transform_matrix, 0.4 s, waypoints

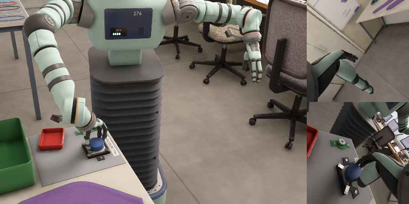R 509 -167 31, 0 1 -100, -76 65 0, 46, tips 13 9 105, 19 68 106, 3 68 105. L 381 412 180, 0 0 -100, -100 0 0, 81, tips 13 10 103, 18 -89 104, 3 -89 105. Base. Camera 1423 -189 718, -84 20 -51, 21 98 4
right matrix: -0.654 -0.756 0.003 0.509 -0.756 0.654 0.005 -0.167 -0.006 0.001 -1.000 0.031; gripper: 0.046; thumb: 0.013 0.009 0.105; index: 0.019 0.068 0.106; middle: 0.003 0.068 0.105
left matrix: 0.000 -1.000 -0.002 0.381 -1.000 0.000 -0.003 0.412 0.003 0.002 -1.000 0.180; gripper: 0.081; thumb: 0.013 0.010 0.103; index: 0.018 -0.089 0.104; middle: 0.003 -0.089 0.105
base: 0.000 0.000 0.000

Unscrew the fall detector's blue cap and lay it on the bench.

right matrix: 0.206 -0.979 0.004 0.511 -0.979 -0.206 -0.001 -0.168 0.002 -0.004 -1.000 0.031; gripper: 0.032; thumb: 0.015 0.033 0.101; index: 0.018 0.052 0.103; middle: 0.003 0.058 0.103
left matrix: 0.000 -1.000 -0.003 0.381 -1.000 0.000 -0.003 0.411 0.003 0.003 -1.000 0.180
